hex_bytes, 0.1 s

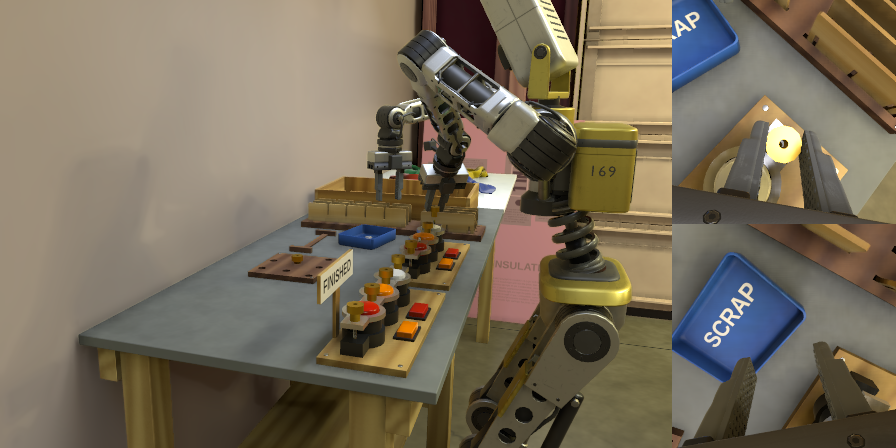R 144 290 1621, 0 100 0, 93 0 36, 46. L 256 301 1540, -10 86 51, 98 0 20, 25. Base. Camera 417, 0 22 97, 100 0 0

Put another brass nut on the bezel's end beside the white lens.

8008008008008008009477F07FF818800800800CDB800800800
